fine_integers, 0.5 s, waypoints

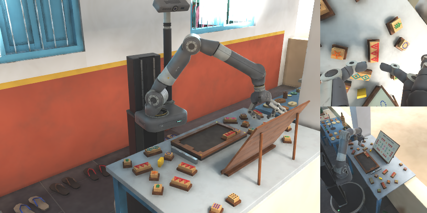R 487 470 954, 17 15 -97, 77 59 22, 31, tips 0 -29 158, 30 125 157, 0 26 160, -30 125 157. Base. Camera 1534 -841 1652, -80 47 -36, 51 86 -2
48737,46969,95389,13429,27231,3179,3145,0,-2857,15780,3034,12452,15674,0,2618,15985,-3034,12462,15711,0,0,0

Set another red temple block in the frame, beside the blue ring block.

48730,49187,93471,12840,27395,3296,3234,0,-2902,15794,3034,12398,15741,0,2575,16067,-3034,12376,15727,0,1,10
